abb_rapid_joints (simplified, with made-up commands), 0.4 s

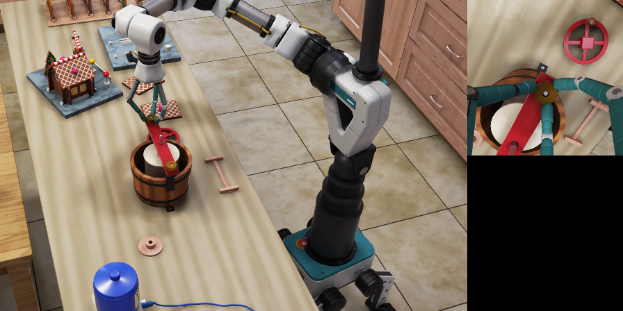R joints 131 47 -112 82 -69 96 43, 589 -256 195, 0 0 -100, -98 21 0, 24, tips 0 -18 199, 18 8 200, -14 11 199. Torso joints 248. Base. Camera 1202 1118 1435, -41 -61 -68, -86 50 6
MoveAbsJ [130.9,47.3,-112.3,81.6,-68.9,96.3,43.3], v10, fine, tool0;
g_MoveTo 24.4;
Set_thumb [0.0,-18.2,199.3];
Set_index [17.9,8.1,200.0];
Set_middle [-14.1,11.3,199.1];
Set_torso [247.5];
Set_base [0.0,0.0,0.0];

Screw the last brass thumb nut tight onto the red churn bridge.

MoveAbsJ [130.8,47.4,-112.4,81.8,-68.9,96.2,43.6], v10, fine, tool0;
g_MoveTo 34.2;
Set_thumb [0.0,-24.5,199.3];
Set_index [22.7,12.1,200.0];
Set_middle [-20.3,14.2,199.1];
Set_base [0.0,-0.1,0.0];
